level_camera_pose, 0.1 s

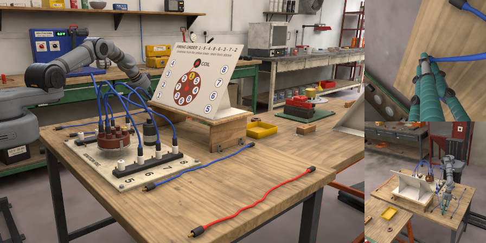R -151 396 1609, 42 84 35, 30 24 -92, 19. Base. Camera 446, 0 29 96, 100 1 0
R462599652542584535530524408019 B500500500

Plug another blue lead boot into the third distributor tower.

R462595652542584535530524407000
